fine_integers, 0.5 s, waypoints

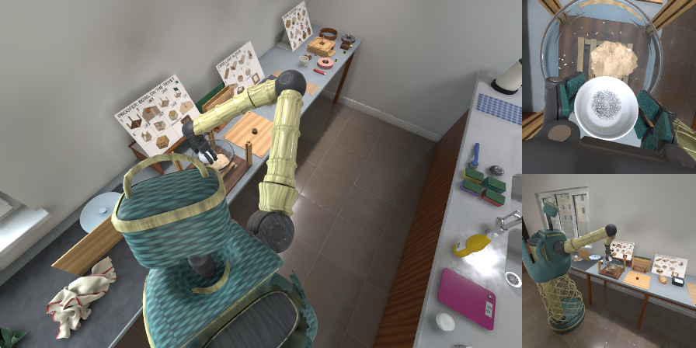R 668 -286 215, 3 -19 -98, -99 -16 0, 86. Base. Camera -129 -13 1237, 43 -35 -83, -60 -80 2
66813,-28610,21525,22876,-19551,2271,8633,0,0,0

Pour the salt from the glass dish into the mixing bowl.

66898,-28571,21335,23139,-19798,1627,8052,-1,0,-1
